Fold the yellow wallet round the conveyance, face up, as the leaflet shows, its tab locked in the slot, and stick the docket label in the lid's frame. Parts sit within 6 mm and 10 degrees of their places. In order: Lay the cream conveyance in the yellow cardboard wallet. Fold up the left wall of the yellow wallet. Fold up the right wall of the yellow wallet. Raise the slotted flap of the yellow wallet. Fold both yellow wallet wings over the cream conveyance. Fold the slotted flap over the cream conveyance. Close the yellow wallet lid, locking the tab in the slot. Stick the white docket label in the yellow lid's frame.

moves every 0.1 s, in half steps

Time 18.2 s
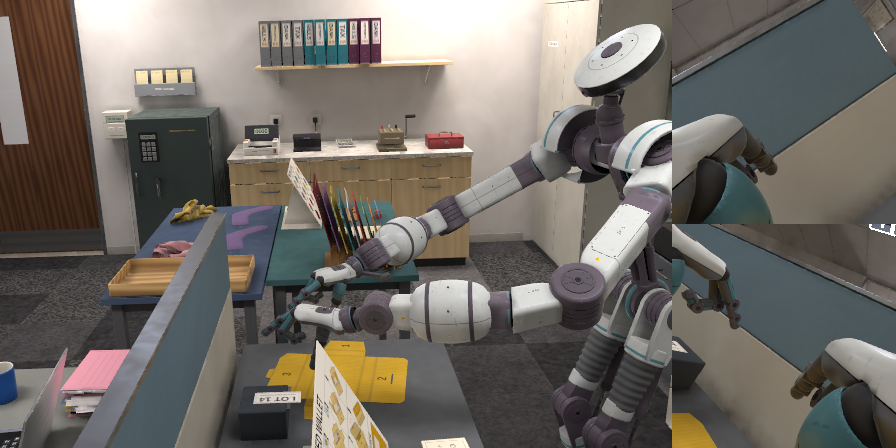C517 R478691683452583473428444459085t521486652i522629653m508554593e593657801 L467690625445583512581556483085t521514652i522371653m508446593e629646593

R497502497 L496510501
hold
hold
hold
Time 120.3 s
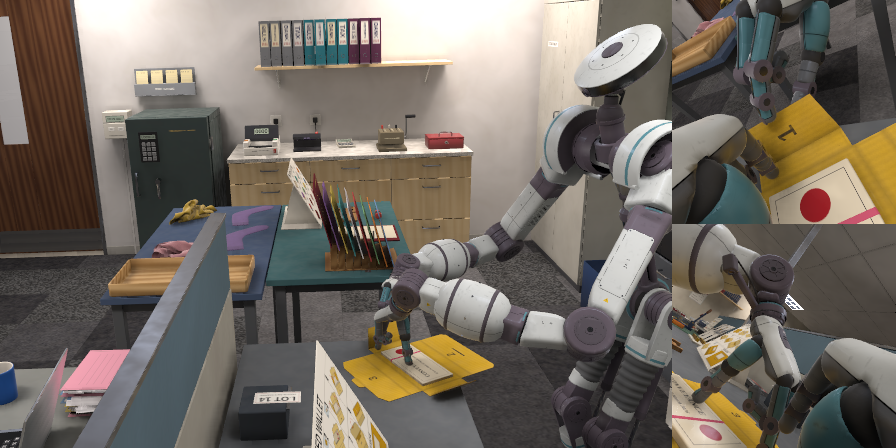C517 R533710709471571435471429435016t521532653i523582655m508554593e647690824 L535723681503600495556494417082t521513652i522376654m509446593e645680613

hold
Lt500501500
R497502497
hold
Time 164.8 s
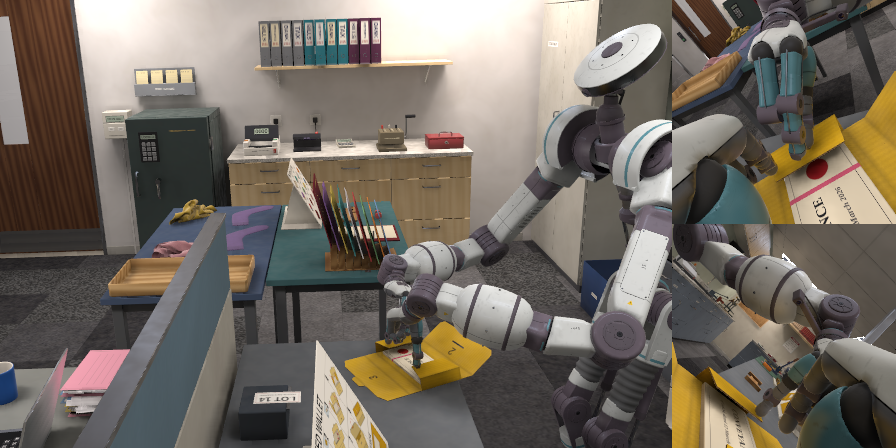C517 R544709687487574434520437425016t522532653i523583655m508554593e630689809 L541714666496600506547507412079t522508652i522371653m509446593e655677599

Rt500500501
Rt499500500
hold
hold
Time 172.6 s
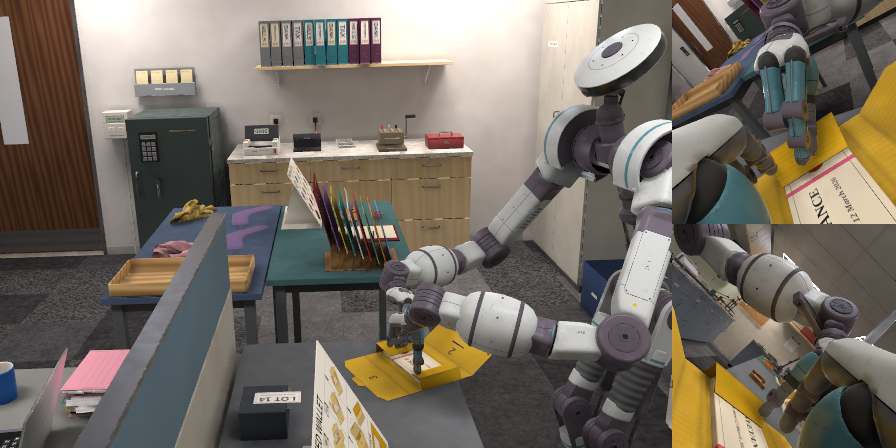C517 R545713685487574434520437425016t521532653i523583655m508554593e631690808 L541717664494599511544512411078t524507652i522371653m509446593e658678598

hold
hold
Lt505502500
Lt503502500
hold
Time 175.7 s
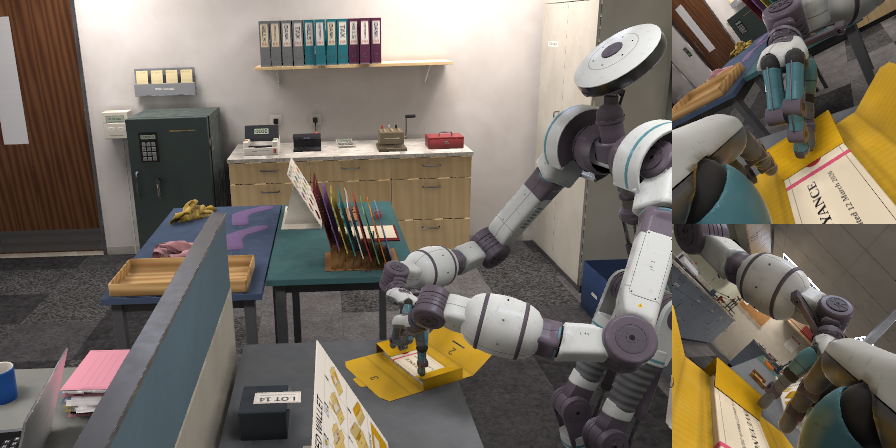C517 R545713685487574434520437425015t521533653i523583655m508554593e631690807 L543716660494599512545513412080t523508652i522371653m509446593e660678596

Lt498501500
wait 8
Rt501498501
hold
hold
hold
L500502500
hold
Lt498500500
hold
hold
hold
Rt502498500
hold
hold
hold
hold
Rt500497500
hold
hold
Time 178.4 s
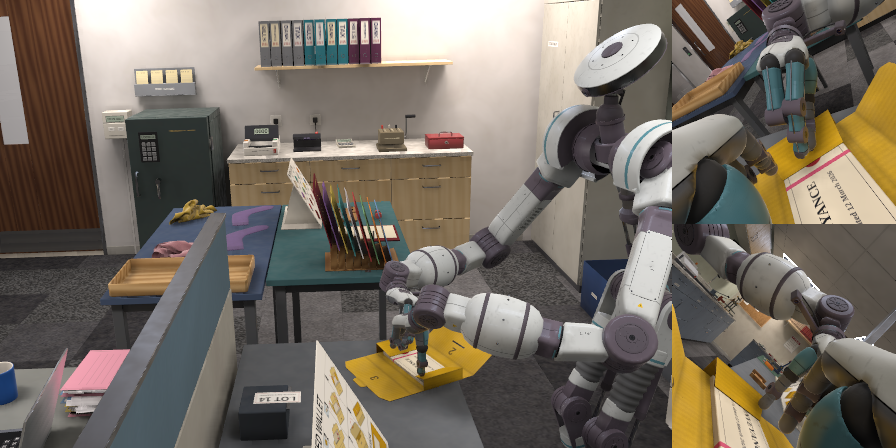C517 R545713685487574434520437425016t522533653i523583655m508554593e631690807 L543716660494599512545513412079t523508652i522371653m509446593e660678596

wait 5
Rt500498501
hold
hold
hold
Rt499498500
hold
hold
Lt500501500
hold
hold
L498502504
L496502508500500500500t499501499
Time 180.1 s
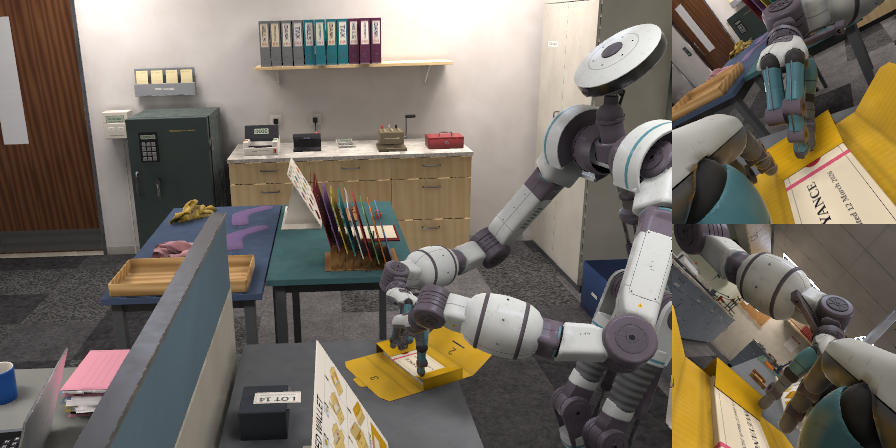C517 R545713685487574434520437425016t521533653i523583655m508554593e631690808 L543716661494599512545513412080t523508652i522371653m509446593e660678596

L493504513497500500500
L490508516496498498500
L490510516496498498500
L491512515496500498500t501500500
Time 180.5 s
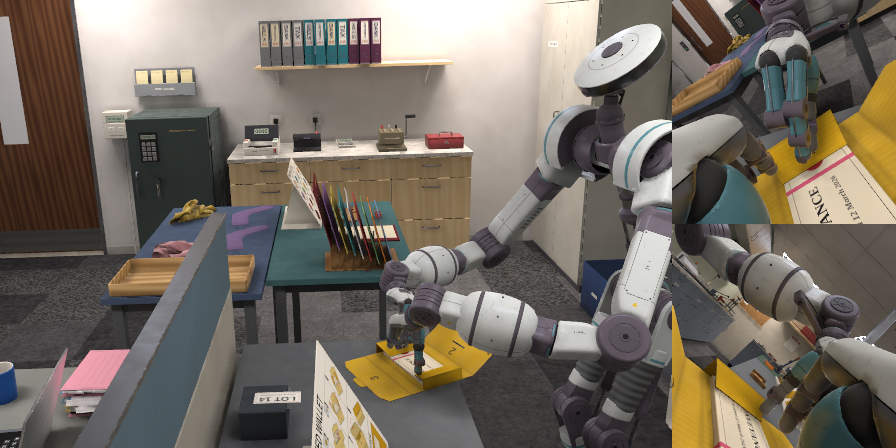C517 R545713685487574434520437425016t521533653i523583655m508554593e631690808 L541717664495599509546510412080t522509651i522371653m509446593e657678598

R500500500 L496514511
R500496500 L498514507
R497488505 L500514503500502500500
R490480513
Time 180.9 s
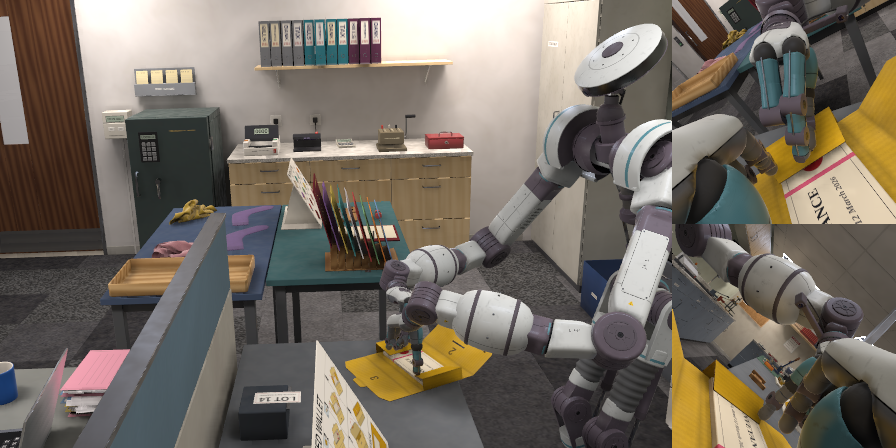C517 R545712685487574434520437425016t521532653i523583655m508554593e631689808 L541719665496600507545508411081t522510651i522371653m509446593e655678600

R483478527t500500501
R477482542 L500512500
R477496547t501501500 Lt501499501
R477510542
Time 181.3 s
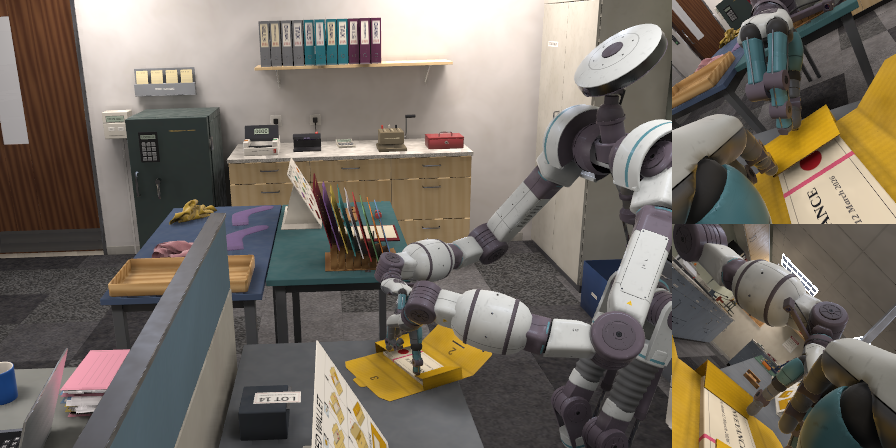C517 R542708692487574434520437425017t521532654i523583655m508554593e630687812 L541719665497600506545507411081t522510651i522371653m509446593e655678600

R486520524 Li499499500
R494522505
R502518490
R506514482
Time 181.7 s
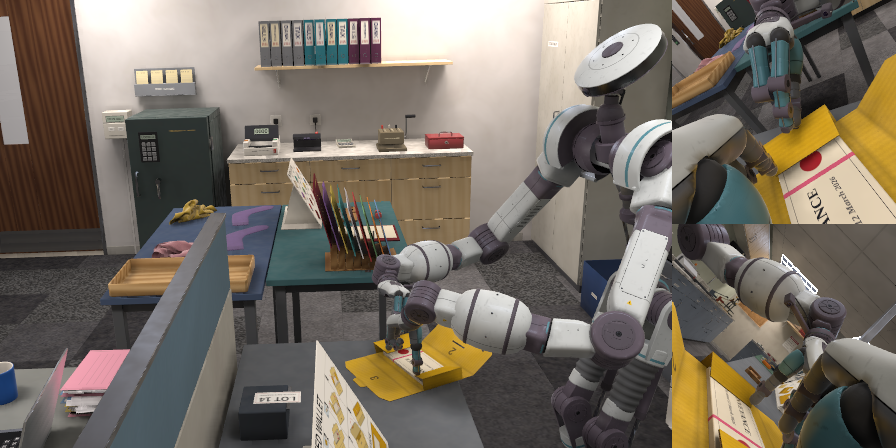C517 R540712696487574434520437425013t521535653i523583655m508554593e630688811 L540719665497600506545507411081t522510652i521372653m509446593e655678600

R506506482 Lt502498500
R506502485t500496501e500500500
R504500489e498500501
R501500494t501496500
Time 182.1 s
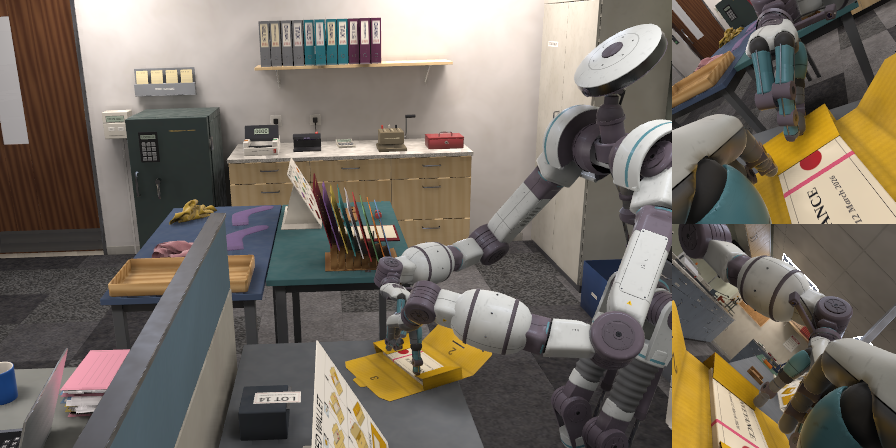C517 R541713693487574434520437425015t521533653i523583655m508554593e630688811 L540719665497600506545506411081t523510651i521372653m509446593e655678600

hold
Rt501497500 Lt502499500
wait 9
Rt501499501
hold
hold
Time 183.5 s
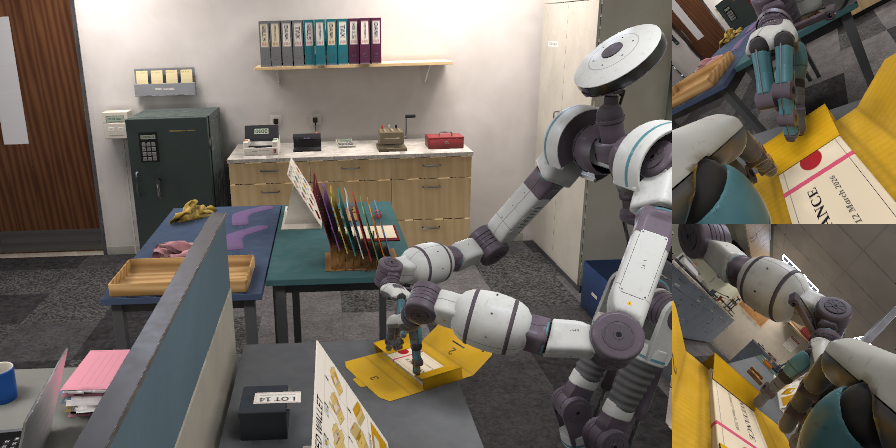C517 R541713693487574434520437425015t521533654i523583655m508554593e630688811 L540719665497600506544507411081t523510651i521372653m509446593e655678600

hold
hold
Lt502499500
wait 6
Lt502499501
Rt501498500
hold
hold
Rt500498500
hold
hold
hold
hold
Rt500499500
hold
hold
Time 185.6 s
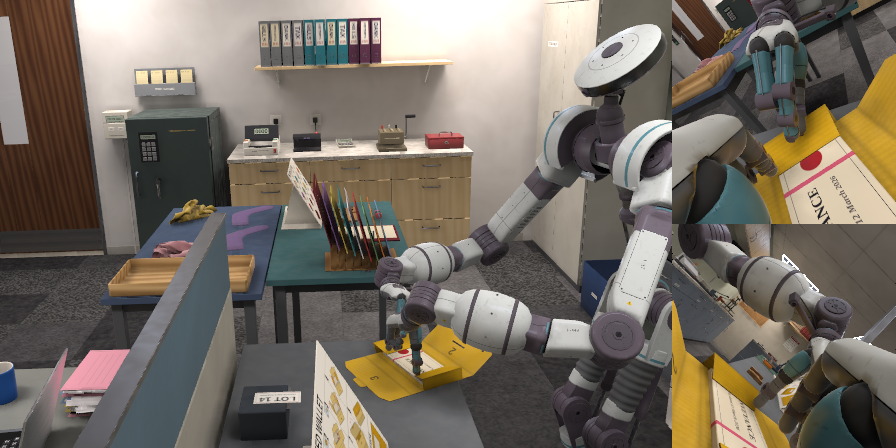C517 R541713693487574434520437425016t521532653i523583655m508554593e630688811 L540719665497600506544507411081t523510652i521372653m509446593e655678600

hold
hold
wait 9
Rt500499501
hold
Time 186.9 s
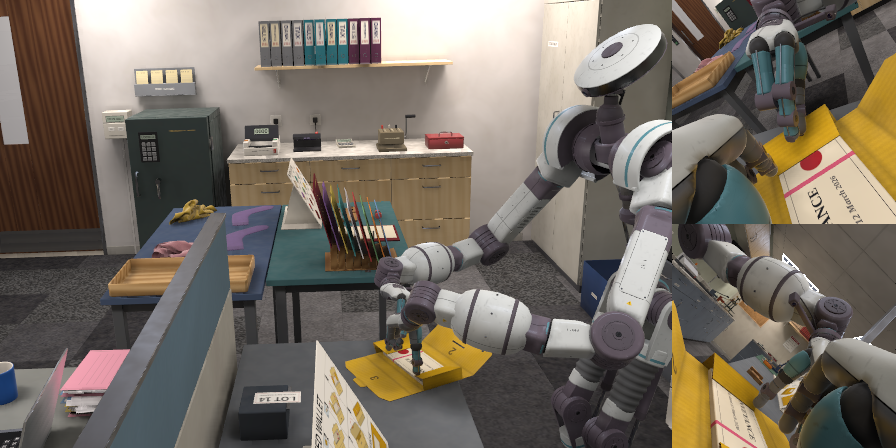C517 R541713693487574434520437425015t521533653i523583655m508554593e630688811 L540719665497600506544507411081t523510652i521372653m509446593e655678600

hold
hold
hold
hold
Lt503499500
hold
hold
Rt500499500
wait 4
Rt500498500
Rt500498499
hold
hold
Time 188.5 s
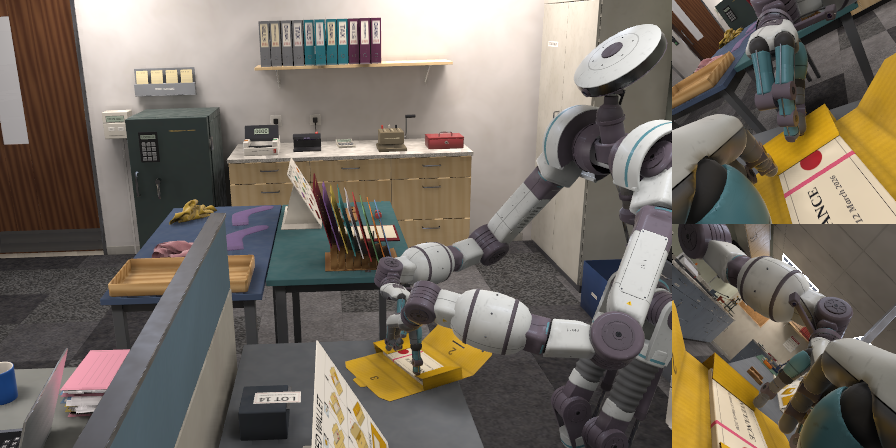C517 R541713693487574434520437425016t521533653i523583655m508554593e630688811 L540719665497600506544507411081t524510651i521372653m509446593e655678600

hold
L503508500508498504500
R498498501497502500500t500499501 L503506497512498506500
R497490505493502498500 L505504496516500507500
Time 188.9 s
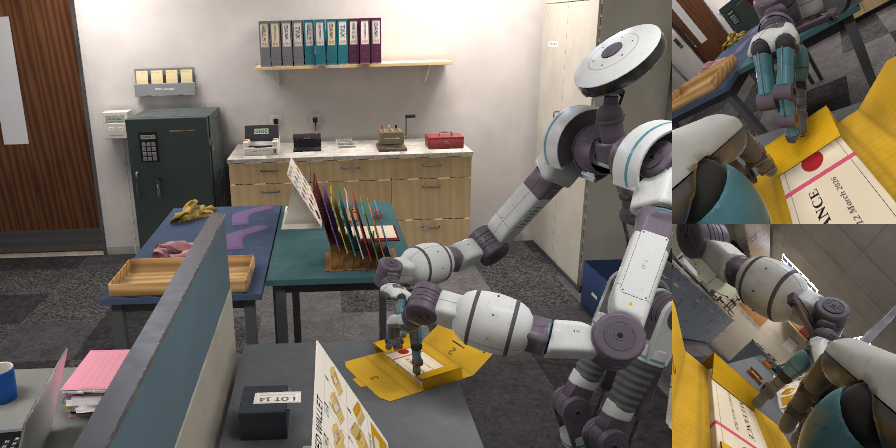C517 R541712693487574434519436425016t521532652i523583655m508554593e631689811 L540718665495600508545509411081t524510651i521372653m509446593e656678599

R493484511489504496500 L506502495519500508500
R487480519485508494500 L506502495519500508500
R485484525481512492500 L503504495518498509500
R482492535477514493500 L503504495516498507500
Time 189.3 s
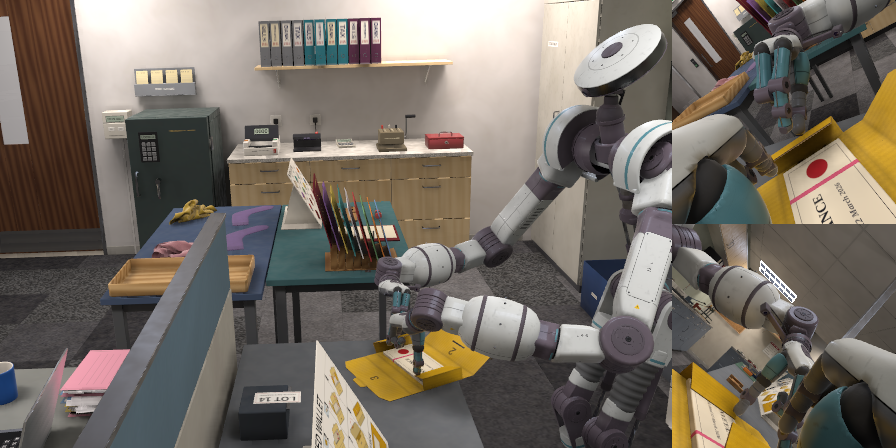C517 R539708696486567427513428432016t521532653i523583655m508554593e634691811 L541716664491598518544520412080t524509651i521372653m509446593e660680599

R480504539478516495500t500501500 L506504495516500507500
R482520535482514497500 L505506496512500506500
R486530527486510499500 L502508499508498504500
R490534516492506499500e514510489 L500510500507498502500
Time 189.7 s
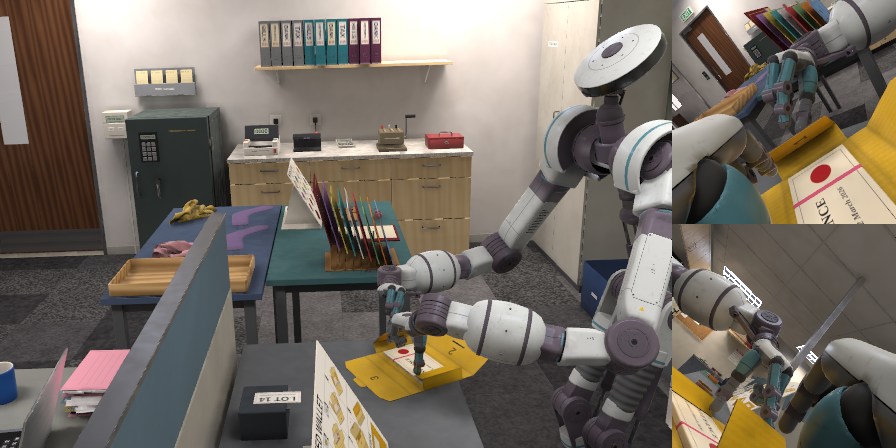C517 R535710704481557420505419442016t521533653i523583655m508554593e641695808 L541715664488596524543526414080t524509652i521372653m509446593e662682599

R494530505
R497518500
L503510500504500502500
hold
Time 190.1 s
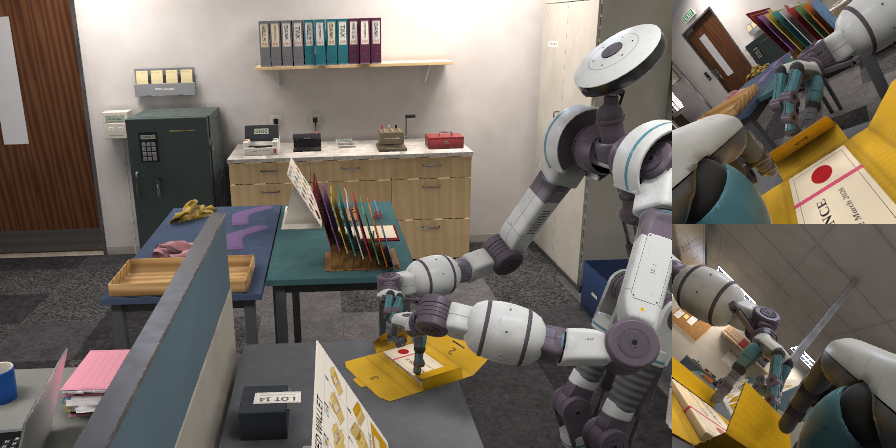C517 R534714704480555419504418443015t521533653i523583655m508554593e642696806 L541715664488596524543527414079t524509652i521372653m509446593e663682599

R500502500
hold
hold
hold
hold
hold
hold
Lt501501500
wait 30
R498506491 L502512499
R496508483 L502514499
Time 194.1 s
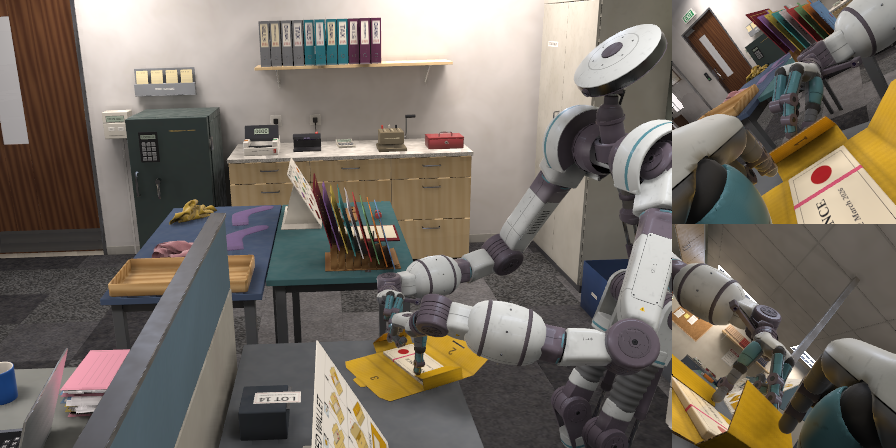C517 R534715703480556419504418443015t521533653i523583655m508554593e642696806 L541715664488596524543527414079t524508652i521372653m509446593e663682599

R500504477
R505498478500502500500 L500516500
R510492477 Lt501501500
R511488478
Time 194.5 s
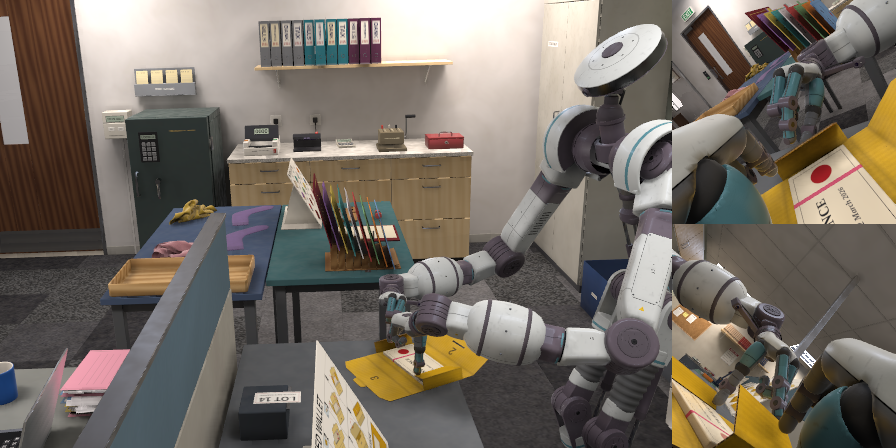C517 R536714699479556419503418443016t521532653i523583655m508554593e642697804 L541715664488596524543526414079t524508652i521372653m509446593e662681599

R508488478
R508492478 L502514499
R508496481
R506500482t501502500
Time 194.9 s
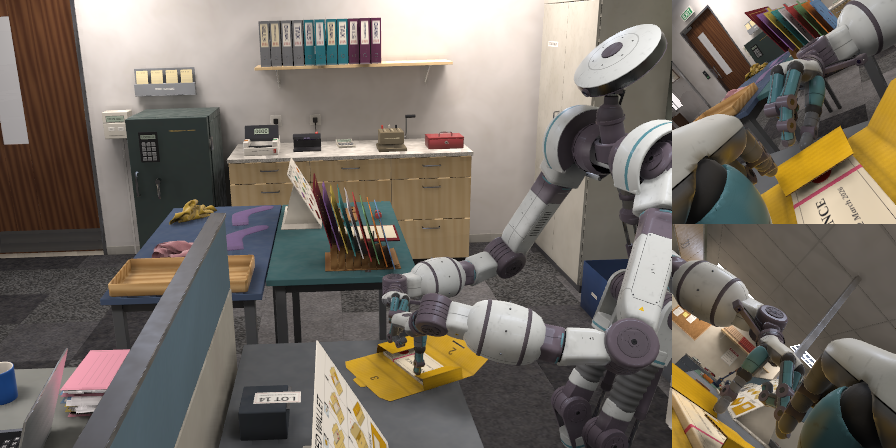C517 R537713695479556420503418443017t521531653i523583655m508554593e643698803 L541715664488596523543526414079t524508652i521372653m509446593e662681599

R506502485
R506502485
Rt502503500
Rt502503499
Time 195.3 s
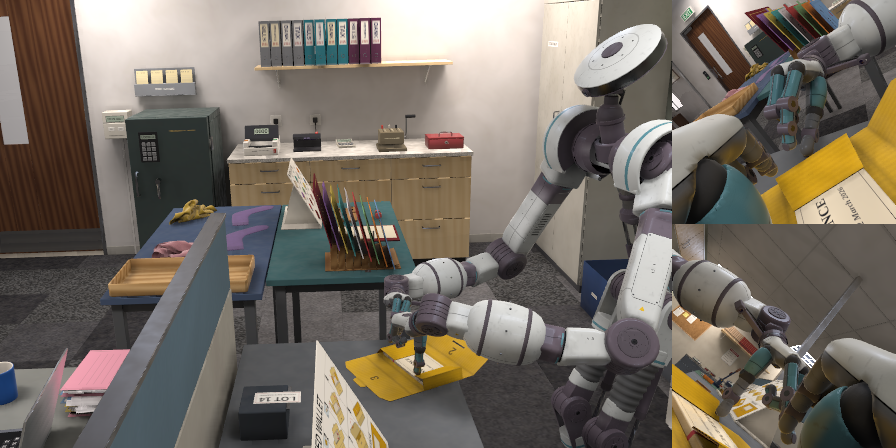C517 R539712693479556420503418443016t520532654i523583655m508554593e644698802 L541715664488596524543526414079t524508652i521372653m509446593e662681599

R499504498t503503499
hold
hold
hold
Rt502500501
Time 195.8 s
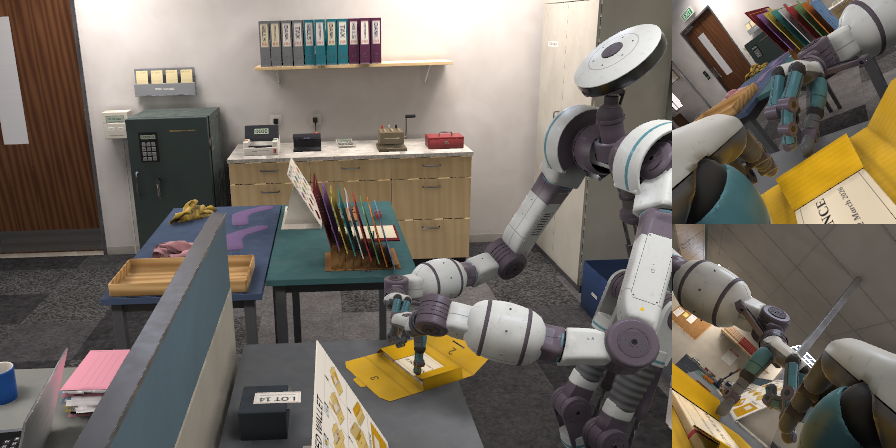C517 R539713693479556420503418443014t521534653i523583655m508554593e644698802 L541715664488596524543526414079t524508652i521372653m509446593e662681599

hold
Rt502499501
hold
Rt502498500
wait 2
Rt502498500
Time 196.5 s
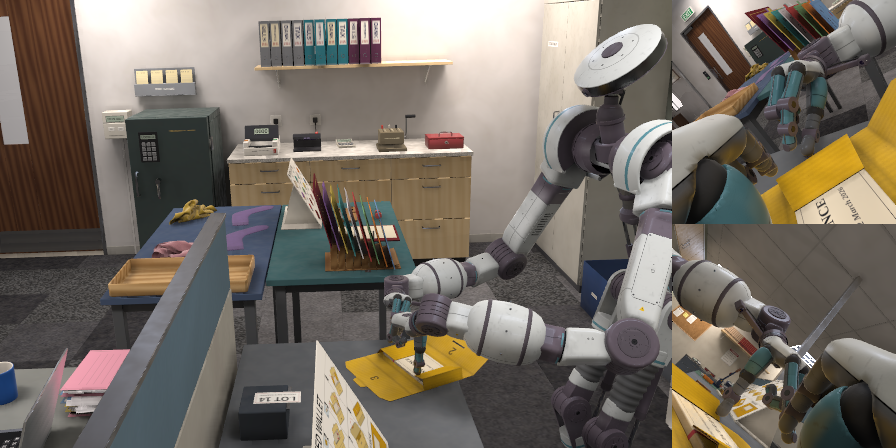C517 R539713693479556419503418443014t521534653i523583655m508554593e644698802 L541715664488596524543526414079t524508652i521372653m509446593e662681599

hold
Rt502497500
hold
hold
Rt501498501
hold
Rt501498501
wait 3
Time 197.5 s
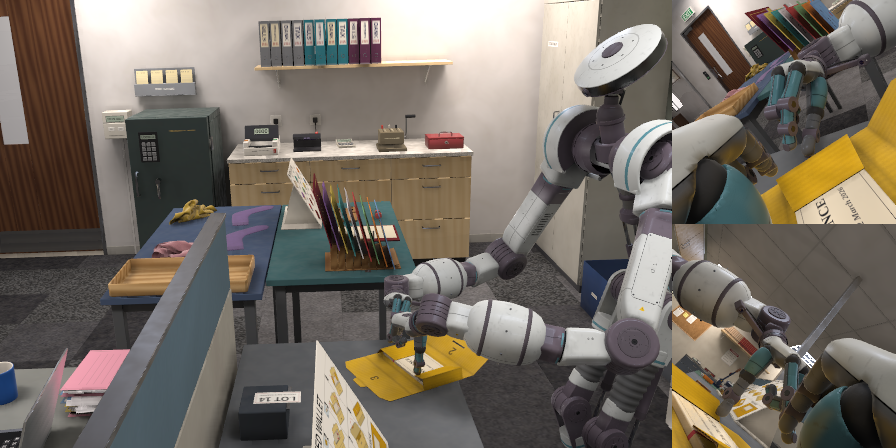C517 R539713693479556419503418443015t522533653i523583655m508554593e644698802 L541715664488596524543526414079t524508652i521372653m509446593e662682599

hold
hold
hold
hold
Rt500497501
hold
hold
hold
hold
hold
hold
Rt500499500
hold
hold
hold
Rt500499500
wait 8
Rt500500499
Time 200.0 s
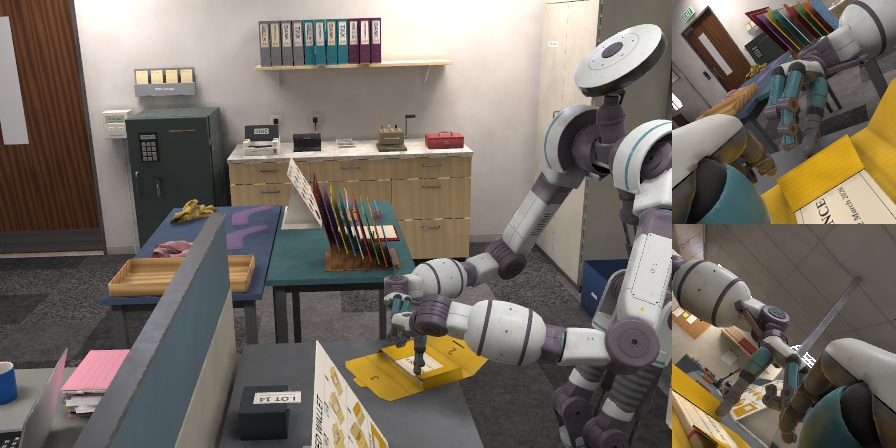C517 R539713693479556419503418443016t521532653i523583655m508554593e644698802 L541715664488596524543527414079t524508652i521372653m509446593e662682599

hold
hold
hold
hold
hold
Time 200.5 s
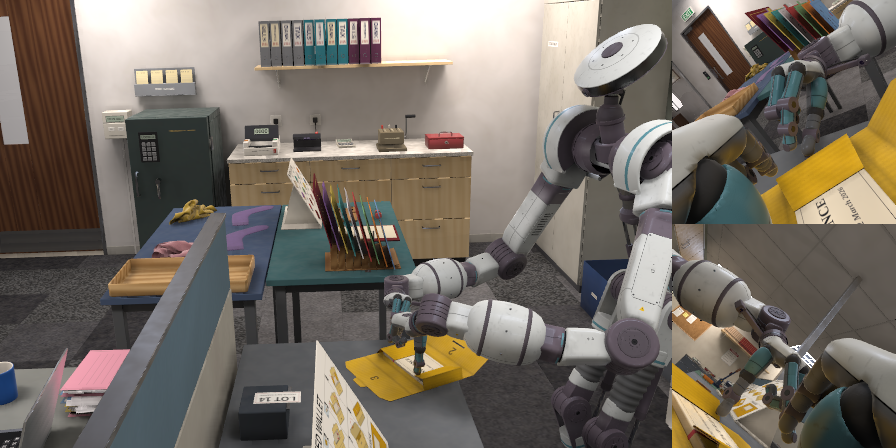C517 R539713693479556419503418443016t521532653i523583655m508554593e644698802 L541715664488596524543526414079t524508652i521372653m509446593e662682599

Rt501501501
hold
hold
hold
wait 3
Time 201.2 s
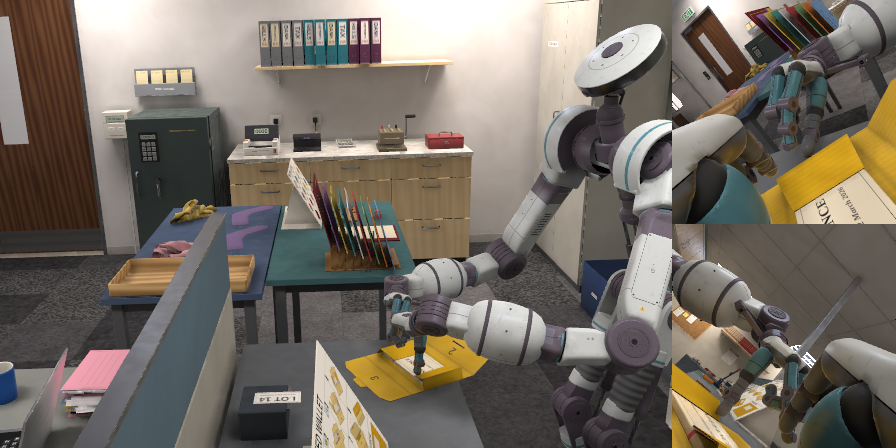C517 R539713693479556420503418443016t521533653i523583655m508554593e644698802 L541715664488596524543526414079t524508652i521372653m509446593e662682599

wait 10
Rt502501500
hold
hold
R499504496
L500516500504500502500
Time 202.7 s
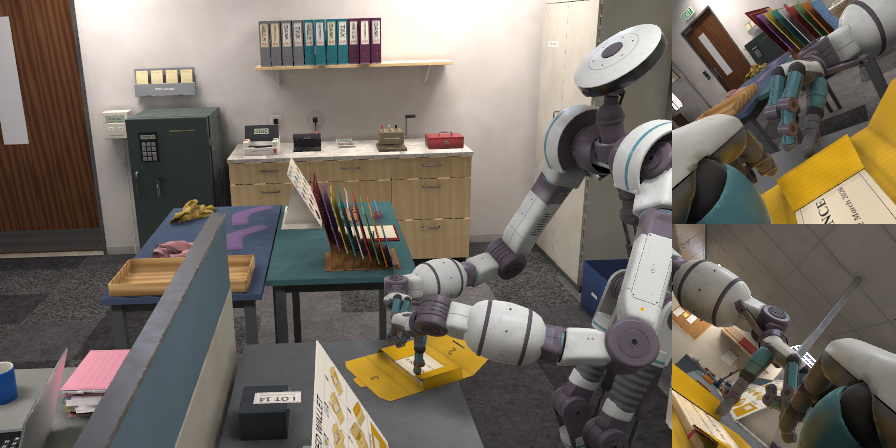C517 R539713693479556420503418443015t522533653i523583655m508554593e644698802 L541715664488596524543526414079t524508652i521372653m509446593e662682599

R498500501 L500518500500500500500
R495498507 L500520503496500498500
R492498512e493494511 L498524507491500495500t500501500
R490498513 L496528508485500491500
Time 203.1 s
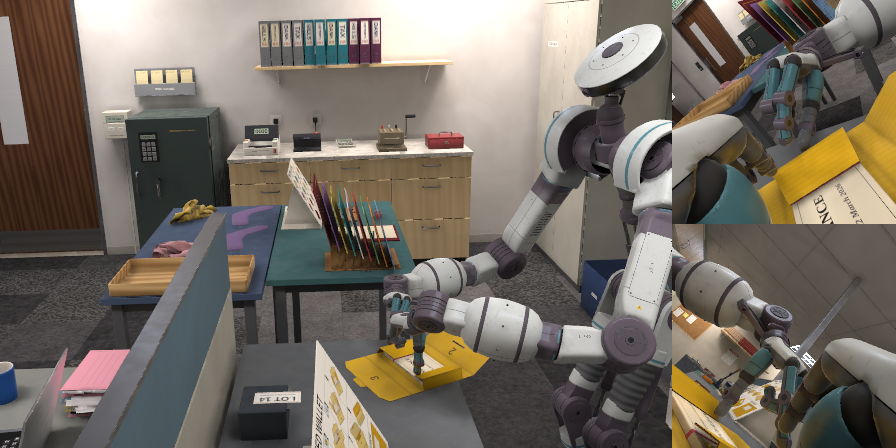C517 R538712694479556419503418443014t522534653i523583655m508554593e643698803 L541717664491598517544519412079t524508652i521372653m509446593e660680599

R492498512t500499500 L496528508484500493500
Rt499499499 L498528507487502493500
Rt499499500 L499524506491502495500
R499500498 L500522503492500496500
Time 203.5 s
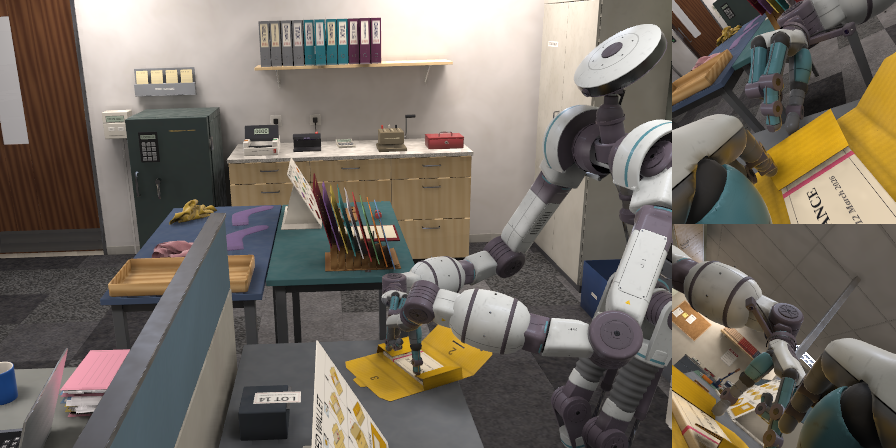C517 R537712696479555419503418443015t522533653i523583655m508554593e643697804 L540719666498600504544504410080t524509652i521372653m509446593e653677600

R499496506 L500520500496500498500
R501490514 L502520499i501499500
R508480529502502499500 L500518500499500498500
R521470542502504496500 Li501500500
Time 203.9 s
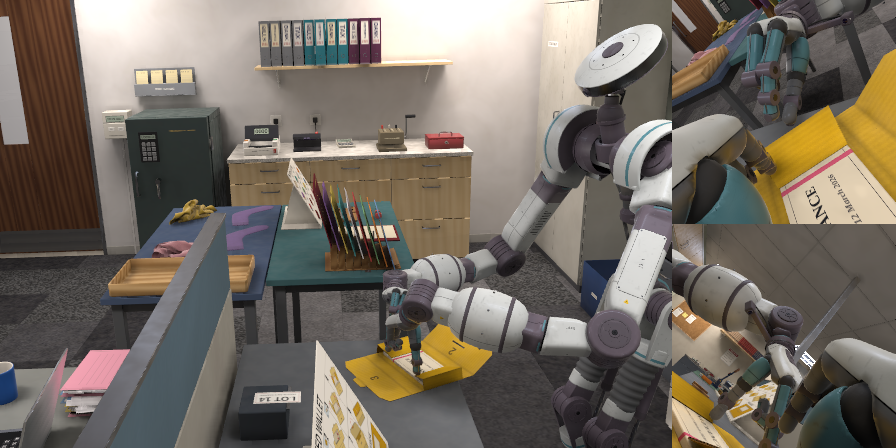C517 R538709699479556420503418442016t522533653i523583655m508554593e644697807 L540720666499600502544502410082t524509652i521369652m509446593e653677601

R546462553505508493500 L502518499
R567460554505512491500e566480594 Lt499499500i501503501
R579466547505510483500
R581478537501506476500 Li501505502
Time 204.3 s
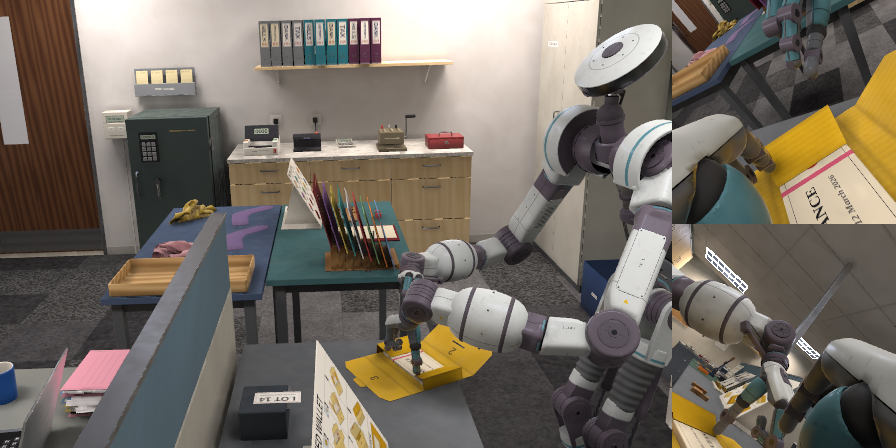C517 R551701710478561424492421439016t522533653i523583655m508554593e656692826 L540720666499600502544503410083t524510652i521367651m509446593e653677601

R581488530496502470500 Lt499499500
R580496523495500465500e549474558 Li501506502
R579504515494498464500e543472553 Li502506502
R580512510495498465500
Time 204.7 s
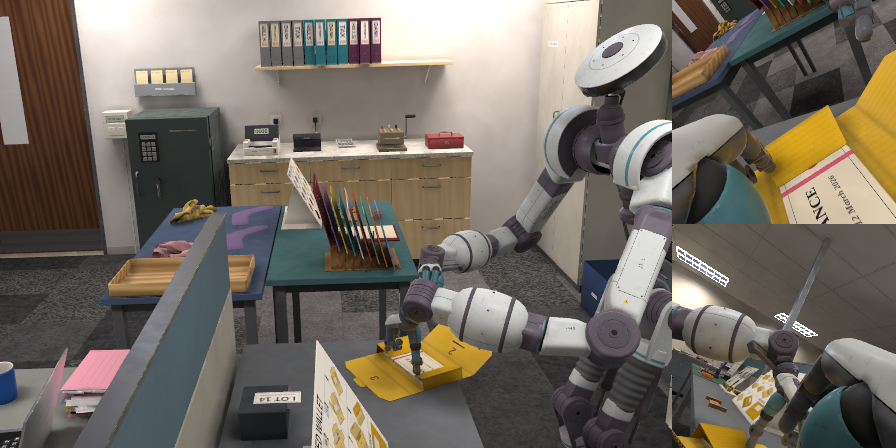C517 R570699715492563423473424441016t522533653i523583655m508554593e668686839 L540720666499600503545503411084t524511651i521368652m509446593e653677601

R571526502495498468500 Li502507503
R555536491497498474500 Li502508503
R526544479497498484500 Lt499498500
R499546470 Li502508503
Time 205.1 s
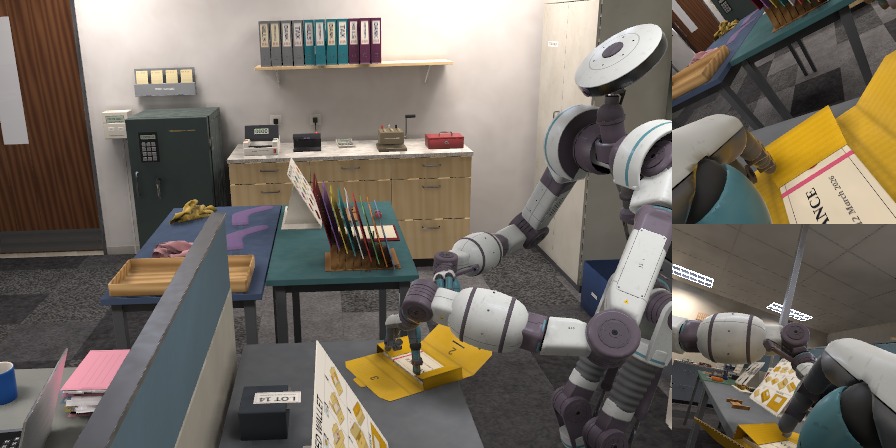C517 R582706713504561421460429442016t522533653i523583655m508554593e674686841 L540720666499600503545503411083t524511651i521369652m509446593e653677601

R482540468 Lt498498501
R477528472 Li502508503
R480518478e478510482 Lt498498500
R486514483 Lt498498500
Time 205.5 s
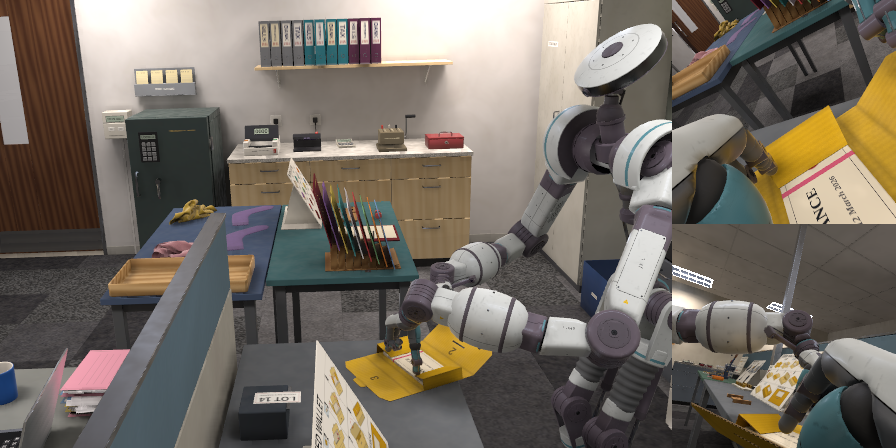C517 R579713707505561421460429443016t522533653i523583655m508554593e671690834 L540720666499600503545503411082t524511651i522371653m509446593e653677601

R491508492
hold
Lt497497501i501506502
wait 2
Lt497498500i501505502
hold
Lt497498500
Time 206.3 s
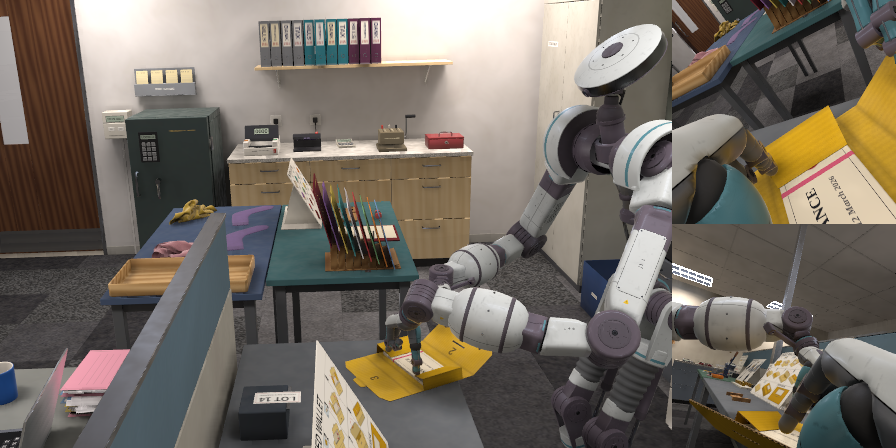C517 R578713706505561421460429442016t522533653i523583655m508554593e670691834 L540720666499600503545503411081t523510651i522371653m509446593e653677601

hold
Li501505502
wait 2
Lt497498500i501504501
hold
Li501502501
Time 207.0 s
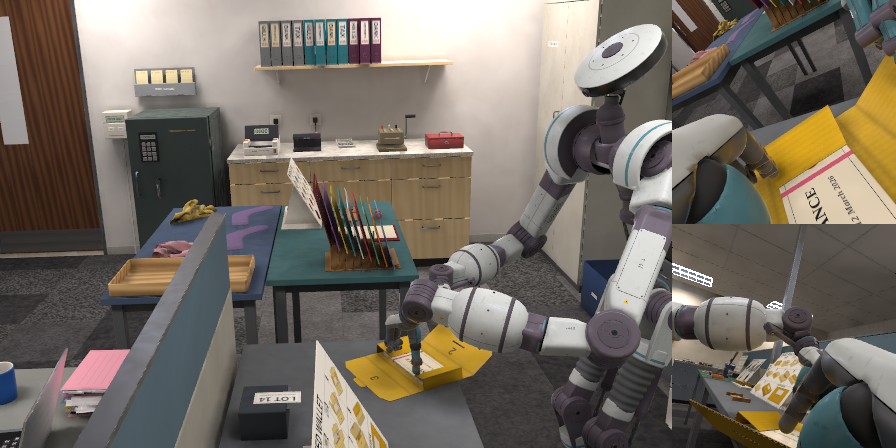C517 R578713706505561421460429442016t522533653i523583655m508554593e670691834 L540720666499600502545503411079t522510651i522375654m509446593e653677601

hold
Li500498500
hold
Li500498499
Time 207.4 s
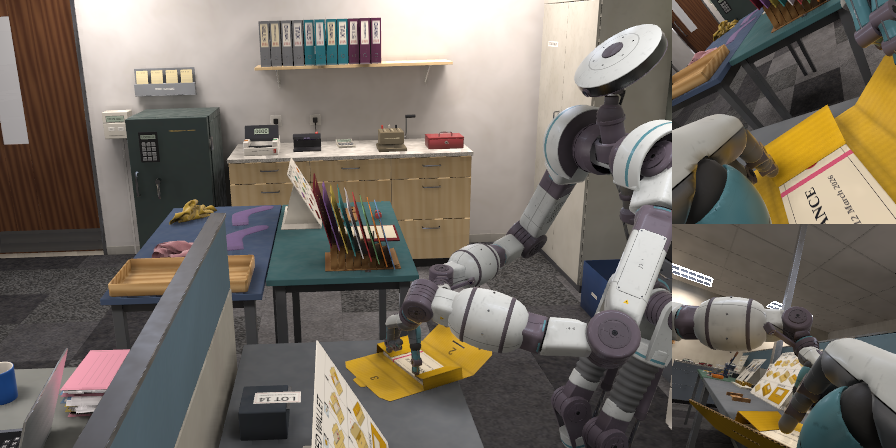C517 R578713706505561421460429442016t522533653i523583655m508554593e670691834 L540720666499600502545503411079t521508651i522373654m509446593e653677601

hold
Lt499500500i500497499
hold
Li500496499
Li500497499
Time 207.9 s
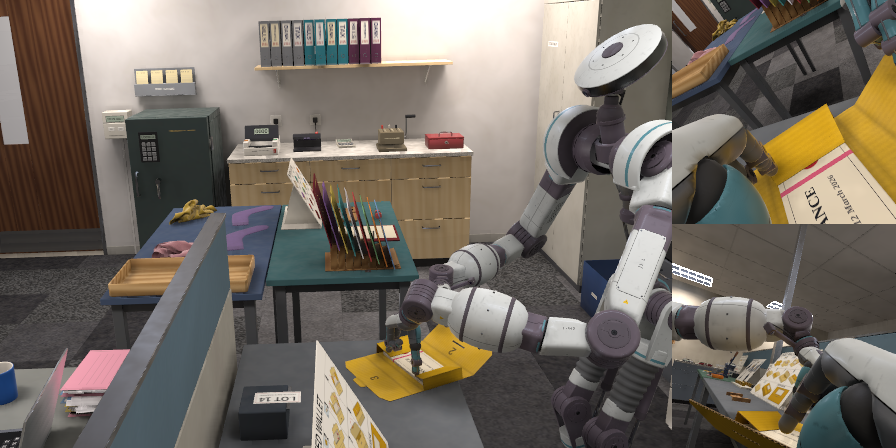C517 R578713706505561421460429442016t522533653i523583655m508554593e670691834 L540720666499600502544502410080t522509651i522372653m509446593e653677601

Rt499503500i500496500 L500518497
R496504495t500505500i501494500 L500518497
R494508492t500505500i501494500 L500518497t499500500
R494508492t500505500i501493500 L500520497i500502501
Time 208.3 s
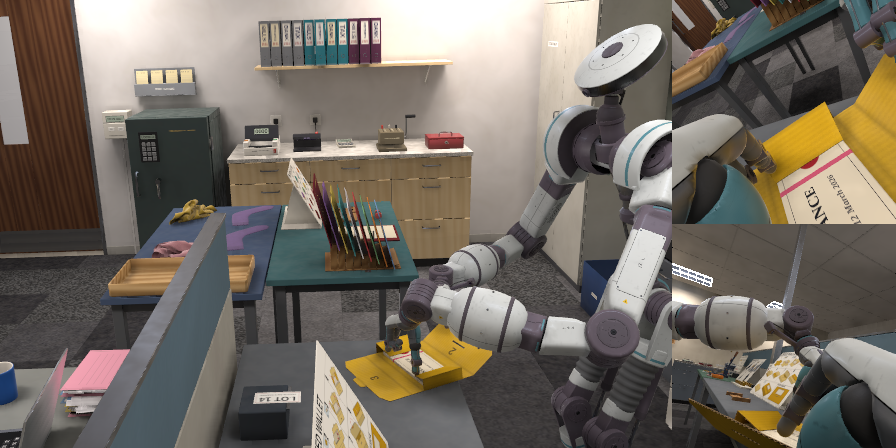C517 R577714706505561421460429442009t522537653i524578655m508554593e670691833 L540720666499600501544502410082t522509651i522368652m509446593e652677601

R495506494t500505500i501494500 Lt500499500
R496504495t500504500i501494500 Lt500499500i500503501
Rt500505500i501494500 Li500504501
Rt499505500i500494500 Li500505502
